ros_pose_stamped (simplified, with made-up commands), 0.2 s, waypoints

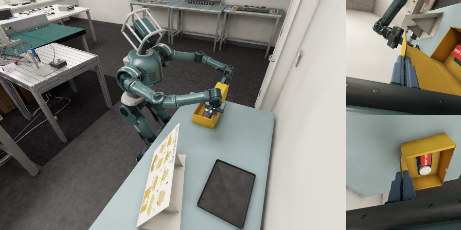R 619 -152 180, -1 42 -91, -100 0 1, 2. L 578 116 234, 1 -100 1, -20 -1 -98, 2. Base. Camera 788 -1042 926, -35 67 -66, 89 45 -1
right_pose: {position: {x: 0.6190, y: -0.1517, z: 0.1800}, orientation: {x: -0.690, y: 0.691, z: 0.157, w: 0.149}}
right_gripper: {position: 0.0022}
left_pose: {position: {x: 0.5777, y: 0.1164, z: 0.2344}, orientation: {x: 0.072, y: -0.699, z: 0.708, w: 0.068}}
left_gripper: {position: 0.0019}
base: {forward: 0.0000, left: 0.0000, turn_left: 0.000}

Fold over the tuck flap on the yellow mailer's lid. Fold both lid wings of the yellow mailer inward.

right_pose: {position: {x: 0.6187, y: -0.1517, z: 0.1803}, orientation: {x: -0.689, y: 0.691, z: 0.160, w: 0.147}}
right_gripper: {position: 0.0002}
left_pose: {position: {x: 0.5788, y: 0.1167, z: 0.2194}, orientation: {x: -0.056, y: -0.702, z: 0.707, w: -0.065}}
left_gripper: {position: 0.0000}
